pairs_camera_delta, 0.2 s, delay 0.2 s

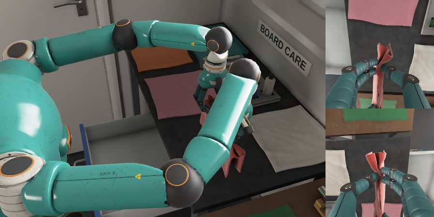R 189 91 899, 0 73 68, -95 20 -22, 2, tips 0 -9 143, 12 10 145, -12 10 145. L 148 -8 1005, 0 74 67, 96 -20 22, 3, tips 0 10 143, 12 -11 145, -12 -11 146. Base. Camera 1622, -1 -73 -68

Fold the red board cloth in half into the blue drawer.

R: position x=+0 y=+1 z=+0 rotation rx=-0.1 ry=+0.1 rz=+0.0 grip=-2 thumb thumb_x=+0 thumb_y=+16 thumb_z=-8 index index_x=+0 index_y=-15 index_z=-7 middle middle_x=+0 middle_y=-13 middle_z=-6 | L: position x=+0 y=+0 z=+1 rotation rx=+0.1 ry=+0.0 rz=-0.1 grip=-3 thumb thumb_x=+0 thumb_y=-17 thumb_z=-8 index index_x=+0 index_y=+14 index_z=-6 middle middle_x=+0 middle_y=+15 middle_z=-6 | base forward=+0 left=+0 turn_left=+0.0
